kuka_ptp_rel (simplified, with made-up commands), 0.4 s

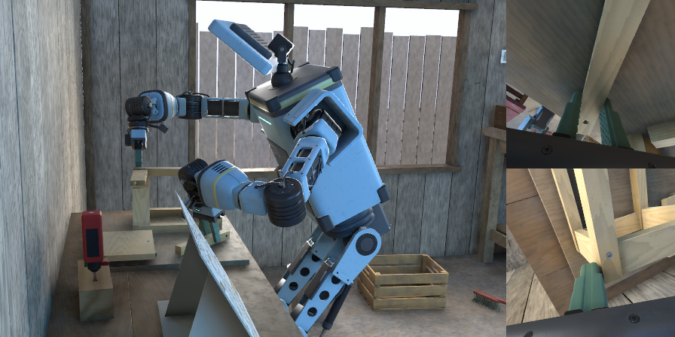R joints 114 33 -84 88 -82 78 59, 562 -103 971, 3 33 -94, 6 94 33, 0. L joints 72 55 -58 119 86 -95 97, 362 228 836, -27 -20 -94, 62 -78 -1, 23. Torso joints 414. Base. Camera 614 1930 1405, -21 -96 -21, -98 21 2

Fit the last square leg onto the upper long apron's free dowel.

R: GRIP(0.3)
L: PTP_REL {A1 7.40, A2 -1.49, A3 3.74, A4 1.34, A5 5.69, A6 -7.01, A7 -8.26}
L: GRIP(11.8)
